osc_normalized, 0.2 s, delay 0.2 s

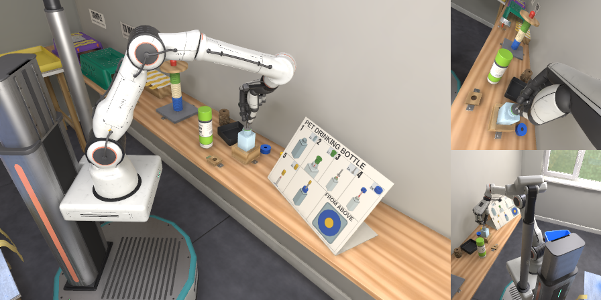R 536 243 195, -5 1 -100, -42 91 3, 0, tips 21 54 176, 34 75 178, 8 76 177, -14 60 82, -30 58 74. Base. Camera 467 -821 838, -2 80 -60, 100 2 0

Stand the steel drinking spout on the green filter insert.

[0.000, 0.000, 0.000, 0.000, 0.000, 0.000, 0.82, 0.000, -0.069, 0.013, 0.012, 0.070, 0.006, 0.001, 0.071, 0.010, 0.005, -0.013, 0.051, 0.003, -0.013, 0.049, 0.000, 0.000, 0.000]
